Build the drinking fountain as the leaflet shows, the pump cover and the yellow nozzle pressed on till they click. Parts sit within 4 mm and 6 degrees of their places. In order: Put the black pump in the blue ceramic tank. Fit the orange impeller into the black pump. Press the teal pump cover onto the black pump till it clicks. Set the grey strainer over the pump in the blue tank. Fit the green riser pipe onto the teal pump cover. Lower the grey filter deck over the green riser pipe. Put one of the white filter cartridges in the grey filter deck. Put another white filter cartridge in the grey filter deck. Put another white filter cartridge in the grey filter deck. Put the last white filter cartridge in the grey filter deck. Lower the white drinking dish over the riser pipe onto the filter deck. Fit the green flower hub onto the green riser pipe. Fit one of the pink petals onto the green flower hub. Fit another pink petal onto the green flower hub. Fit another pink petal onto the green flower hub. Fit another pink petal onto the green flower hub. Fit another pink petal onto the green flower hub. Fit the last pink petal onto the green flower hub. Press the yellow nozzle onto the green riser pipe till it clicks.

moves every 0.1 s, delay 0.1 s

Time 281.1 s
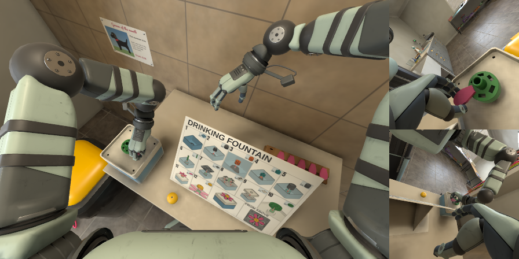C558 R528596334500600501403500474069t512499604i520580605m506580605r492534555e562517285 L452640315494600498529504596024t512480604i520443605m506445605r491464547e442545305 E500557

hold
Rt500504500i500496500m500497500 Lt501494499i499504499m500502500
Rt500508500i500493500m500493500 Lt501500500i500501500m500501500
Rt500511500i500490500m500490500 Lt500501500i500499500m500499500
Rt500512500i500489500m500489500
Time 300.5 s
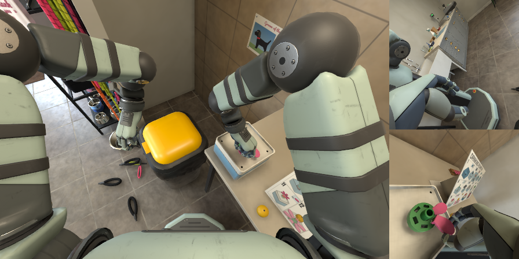C558 R545636314498600495574498433024t512521604i519559605m506557605r492536547e536531294 L452618315500600500529500596034t512484605i520437605m506437605r491466555e441528295 E500557

R501502498t502509498i500494498m499496498
R501502497
R501502497
R500501498498500501500
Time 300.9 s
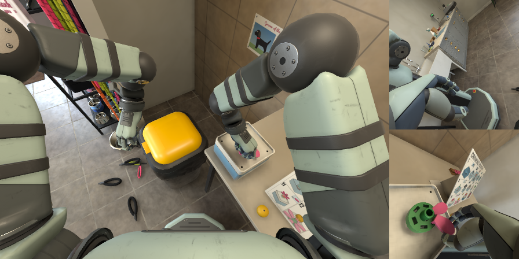C558 R545637313498600495574498433024t513521604i520558605m505556605r492536547e536531295 L452618315500600500529500596034t512484605i520437605m506437605r491466555e441528295 E500557

R500501500497500501500
R500501500497500501500
R500502499
R500503498500500500500
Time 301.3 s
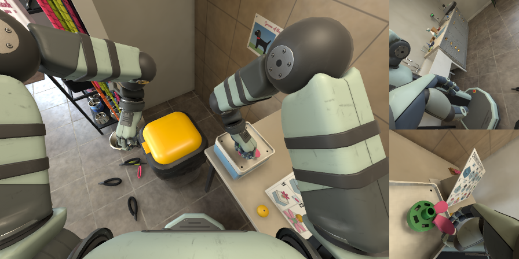C558 R545638313497600491574496433024t513521604i520558605m505556604r492536547e536533296 L452618315500600500529500596034t512484605i520437605m506437605r491466555e441528295 E500557

R501504498502500499500
R501504498503500499500
R500503498504501498500t500510498m500497499
R500502499
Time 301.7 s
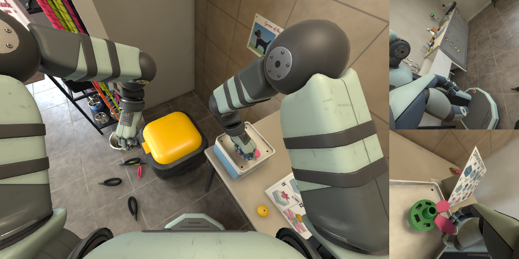C558 R545640313498600494574497433024t513521604i520558605m505556604r492536547e536533296 L452618315500600500529500596034t512484605i520437605m506437605r491466555e441528295 E500557

R500501499502500499500
hold
R500499499501501500500
R500499499501501500500
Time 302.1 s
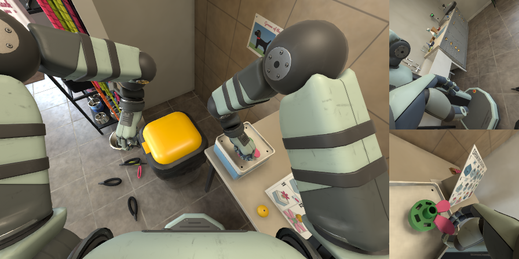C558 R545640313500600497573498432024t513521604i520558605m505557605r492536547e536534296 L452618315500600500529500596034t512484605i520437605m506437605r491466555e441528295 E500557

R500500499501501499500
R500500499502501499500
hold
R500500499501500500500
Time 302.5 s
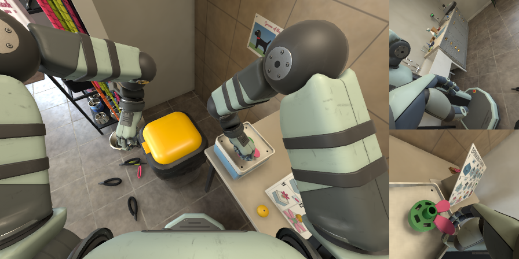C558 R545640313501600499572499431024t512521604i520558605m505557605r492536547e536534296 L452618315500600500529500596034t512484605i520437605m506437605r491466555e441528295 E500557

R500500498501500499500
R500500498501501499500
hold
R500500499501500500500
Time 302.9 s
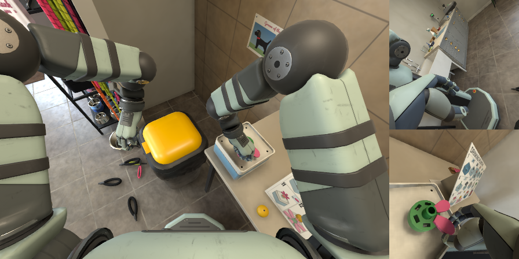C558 R545640313502600500572499430024t512521604i520558605m505557605r492536547e536533296 L452618315500600500529500596034t512484605i520437605m506437605r491466555e441528296 E500557

R500500499502500499500
hold
hold
Rt500507499i500496500m500498500
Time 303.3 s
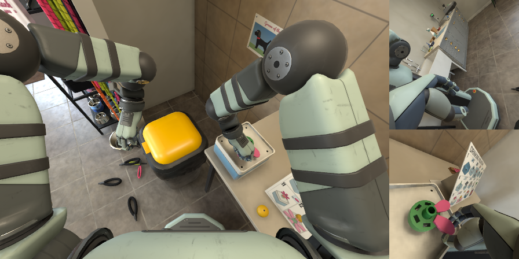C558 R545641313503600502572499430024t512521604i520558605m505557605r492536547e536533296 L452618315500600500529500596034t512484605i520437605m506437605r491466555e441528296 E500557

Rt500502500i500499500m500499500
Rt500499500i500501500m500501500
hold
Rt500499500i500501500
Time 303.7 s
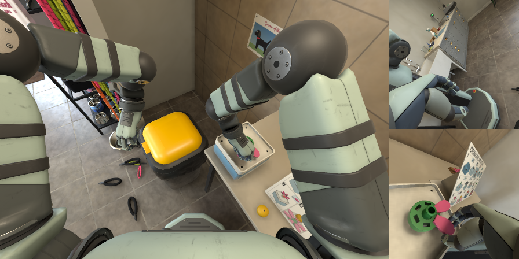C558 R545641313503600502572499430027t512519604i520559605m505558605r492536547e536533296 L452618315500600500529500596034t512484605i520437605m506437605r491466555e441528295 E500557

Ri500501500m500501500
Rt500498500i500502500m500502500
Rm500502500
Rt500498500m500503500r500499502
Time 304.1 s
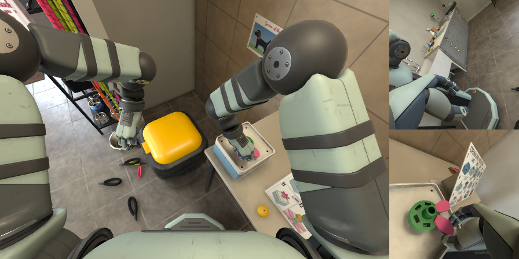C558 R545641313503600502572499430029t512518604i520561605m505559605r492536547e536533296 L452618315500600500529500596034t512484605i520437605m506437605r491466555e441528295 E500557

Rm500503500r500499504
R501497499r500499504
R501488499r500499505
R501476498i500501500r500499505
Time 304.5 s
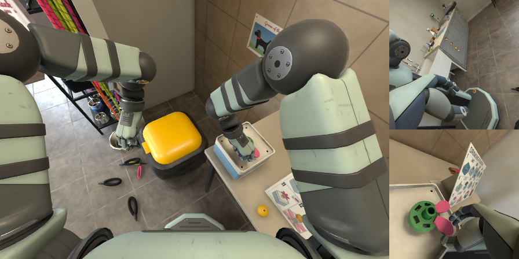C558 R545639313503600502572499430033t512517604i520562605m505562605r492535551e536533296 L452618315500600500529500596034t512484605i520437605m506437605r491466555e441528295 E500557

R501463498500500501500t501499500
R501453498
R501449498499500501500e496471471
R503447498
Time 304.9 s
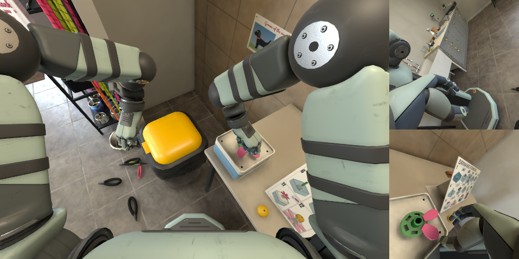C558 R545622313502600502572500430034t513516604i520563605m505562605r492534555e537522288 L452618315500600500529500596034t512484605i520437605m506437605r491466555e441528295 E500557

R512449498499500501500
R523455497499501501500
R537468495
R548481493500502500500
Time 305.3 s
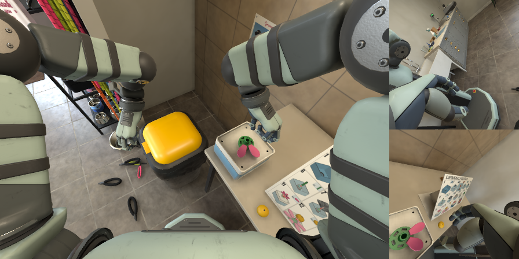C558 R552601312500600501571501430034t513516604i520563605m505562605r492534555e537511274 L452618315500600500529500596034t512484605i520437605m506437605r491466555e441528296 E500557

R553492493
R554498493500501499500
R555500492500502499500
R554500492500502500500
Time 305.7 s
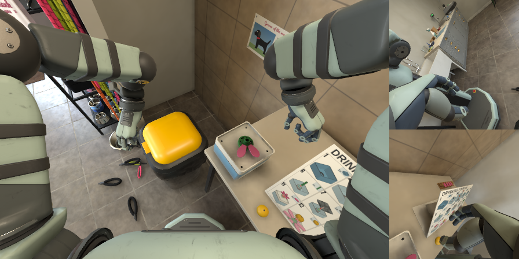C558 R575598309500600501569500428034t513516604i520563605m505562605r492534555e542508271 L451617315500600500529500596034t512484605i520437605m506437605r491466555e441528296 E500557

R554500492500502500500
R553499492
R550499493500501499500
R546500494500502499500
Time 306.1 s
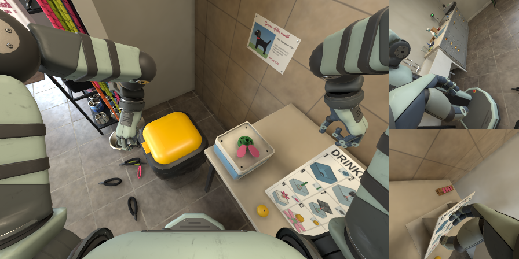C558 R598598305499600500567501426034t513516604i520563605m505562605r492534555e551508273 L451617315500600500529500596034t512484605i520437605m506437605r491466555e440528296 E500557

R536500494
R525499495
R512499497
hold
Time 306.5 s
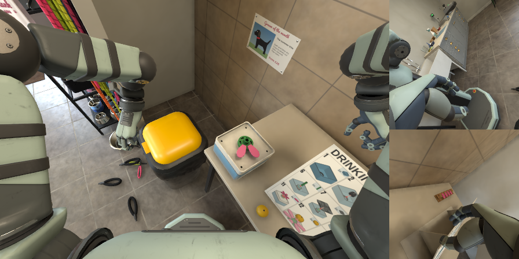C558 R613598303500600500566500425034t513516604i520563605m505562605r492534555e558510276 L451617315500600500529500596034t512484605i520437605m506437605r491466555e440528295 E500557

hold
hold
hold
R500499499
B501498496
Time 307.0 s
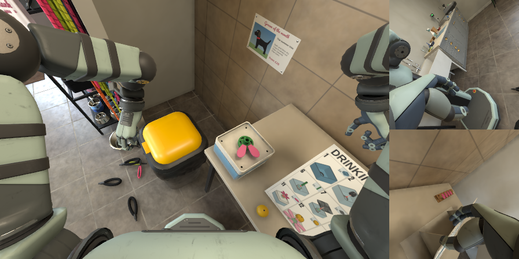C558 R613598303500600500566500425034t513516604i520563605m505562605r492534555e558510276 L451617315500600500529500596034t512484605i520437605m506437605r491466555e440528296 E500557

B505493482
B510486464
B514480450
B516477443
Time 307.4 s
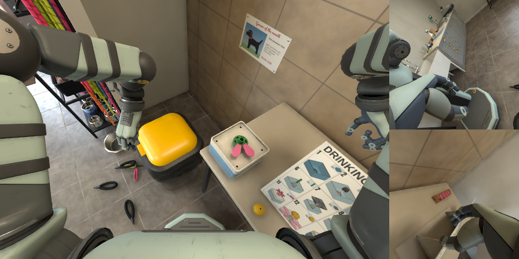C558 R613597304501600500566500425034t513516604i520563605m505562605r492534555e560510277 L452618316500600500529500596034t512484605i520437605m506437605r491466555e443528297 E500557

B517476442
B515479447
B511485461
B506492478
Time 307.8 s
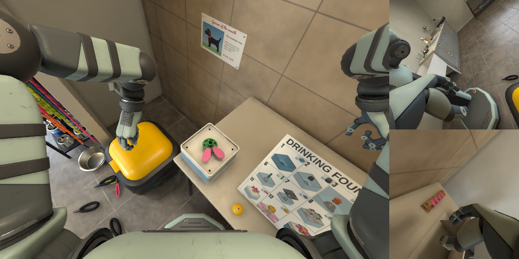C558 R612599303500600500566500425034t513516604i520563605m505562605r492534555e557510275 L451617315499600499529501596034t512484605i520437605m506437605r491466555e439527294 E500557

hold
hold
hold
hold
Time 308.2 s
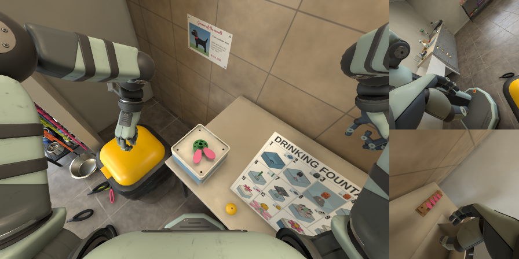C558 R612598303500600500566500425034t513516604i520563605m505562605r492534555e558510276 L451617315500600500529500596034t512484605i520437605m506437605r491466555e440527296 E500557

hold
hold
hold
hold
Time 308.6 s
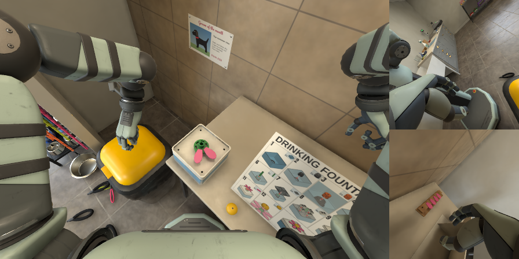C558 R613598303500600500566500425034t513516604i520563605m505562605r492534555e558510276 L451617315499600500529500596034t512484605i520437605m506437605r491466555e440528295 E500557

hold
hold
R507507494
R516515488
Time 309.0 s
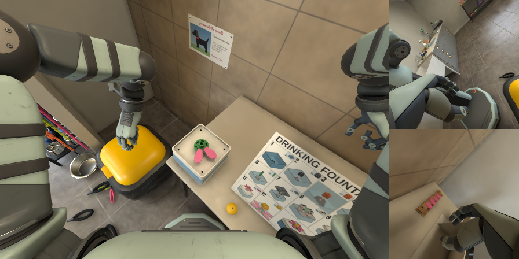C558 R613598303500600500566500425034t513516604i520563605m505562605r492534555e558510276 L452617315500600500529500596034t512484605i520437605m506437605r491466555e441528296 E500557

R525522482500501500500
R530526478
R533529475500501500500
R534531474500502500500
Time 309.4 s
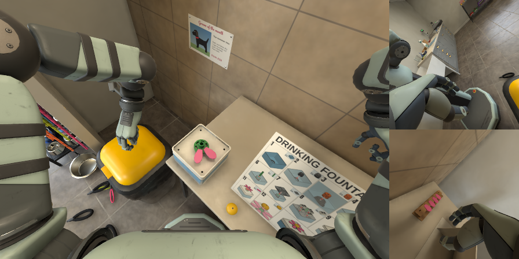C558 R623607296500600500565500424034t513516604i520563605m505562605r492534555e567513278 L451617315500600500529500596034t512484605i520437605m506437605r491466555e440528296 E500557

R534532474
R534531475
R534531475501501499500
R534532474
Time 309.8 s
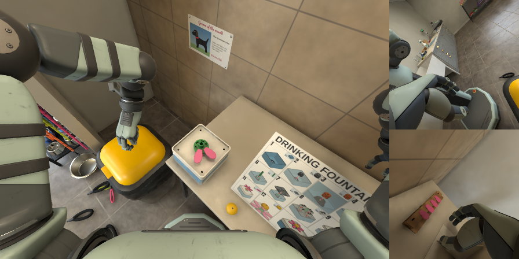C558 R638621285500600500564500423034t513516604i520563605m505562605r492534555e582520280 L451617315500600500529500596034t512484605i520437605m506437605r491466555e440528296 E500557

R534531474500501500500
R534531474500502500500
R534532475
R534531475500501499500
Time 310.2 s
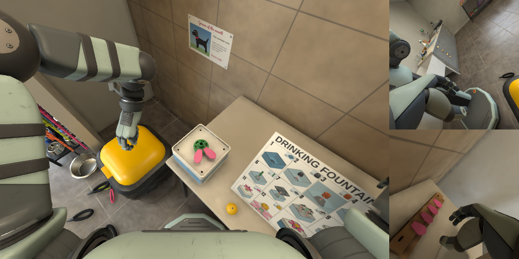C558 R653636274500600500562500422034t513516604i520563605m505562605r492534555e597532280 L451617315500600500529500596034t512484605i520437605m506437605r491466555e440528296 E500557

R534531474500501499500
R533530475501501500500
R531529476501501500500
R528526478500501499500
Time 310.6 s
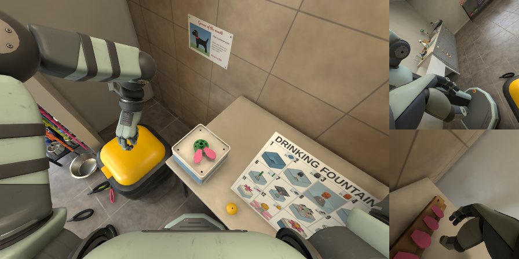C558 R669650263499600500561500421034t513516604i520563605m505562605r492534555e609547277 L451617315500600500529500596034t512484605i520437605m506437605r491466555e440528296 E500557

R522520482500501499500
R515514487
R507507494
R501501498
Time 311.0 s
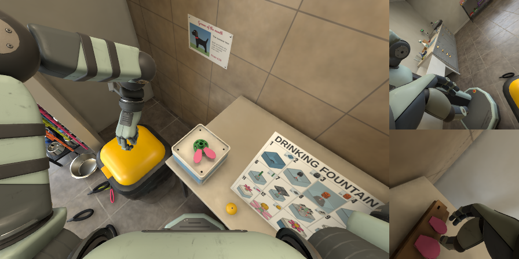C558 R679660255500600500560500420034t513516604i520563605m505562605r492534555e615559273 L451617315500600500529500596034t512484605i520437605m506437605r491466555e440528296 E500557

R499498499
hold
hold
hold
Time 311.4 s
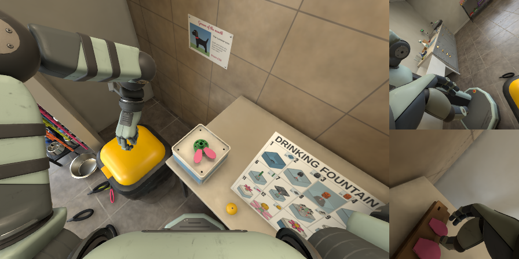C558 R680661254500600500560500420034t513516604i520563605m505562605r492534555e616560272 L451617315500600500529500596034t512484605i520437605m506437605r491466555e440528296 E500557

R498499499
hold
R498498499
hold
hold
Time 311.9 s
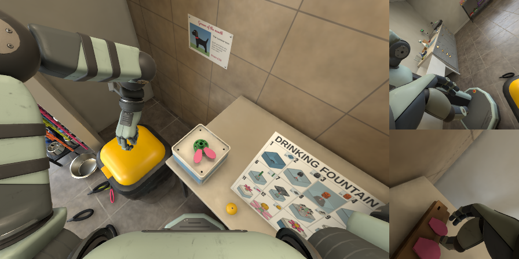C558 R679661254500600500560500420034t513516604i520563605m505562605r492534555e616560272 L451617315500600500529500596034t512484605i520437605m506437605r491466555e440528296 E500557

hold
R499506495
R499512492500499500500
R499512494
R500509499
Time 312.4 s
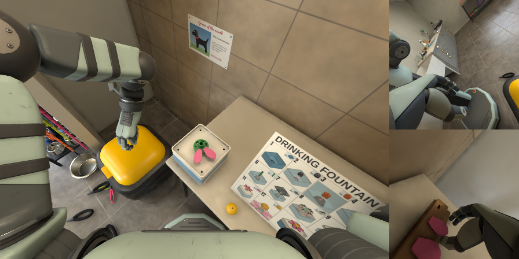C558 R679663253500600499561500421034t513516604i520563605m505562605r492534555e617562272 L451617315500600500529500596034t512484605i520437605m506437605r491466555e440528296 E500557

R501506501
R501503502
hold
hold
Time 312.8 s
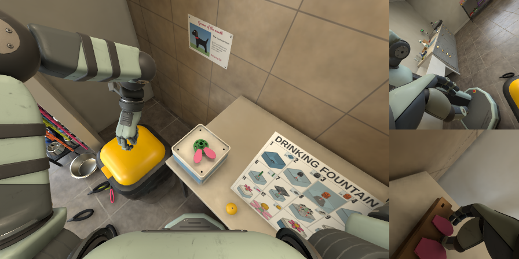C558 R680667253500600500561500421034t513516604i520563605m505562605r492534555e617565272 L451617315500600500529500596034t512484605i520437605m506437605r491466555e440528296 E500557

R499499499
hold
Rt500502500i500499500m500499500
Rt500505500i500496500m500496500
hold
Rt500505500i500496500m500496500
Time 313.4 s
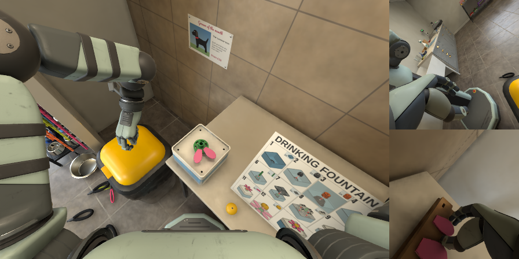C558 R680667253500600500561500421031t513518604i520562605m505561605r492534555e617565272 L451617315500600500529500596034t512484605i520437605m506437605r491466555e440528296 E500557

Rt500499500i500496500m500496500
Rt500502499i499500500m501500500
Rt500506499i499499500m500499500r500500499
Rt501512498i499498500m500497499r500500497
